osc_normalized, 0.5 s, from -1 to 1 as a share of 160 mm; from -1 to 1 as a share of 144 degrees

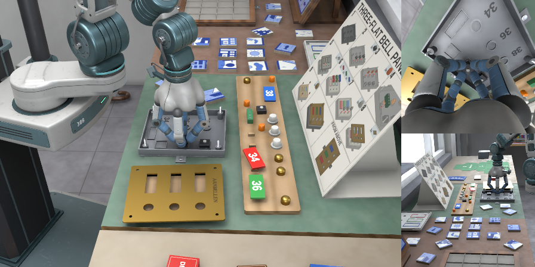R 455 -14 33, 0 0 -100, 95 30 0, 19, tips 0 -19 157, 19 0 157, 0 18 157, -18 0 158. Base. Camera 851 -860 725, -31 74 -59, 93 36 -3

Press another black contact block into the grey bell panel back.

[0.011, -0.003, -0.058, 0.000, 0.000, 0.000, 0.95, 0.000, 0.000, 0.000, 0.000, 0.000, 0.000, 0.000, 0.000, 0.000, 0.000, 0.000, 0.000, 0.000, 0.000, 0.000]
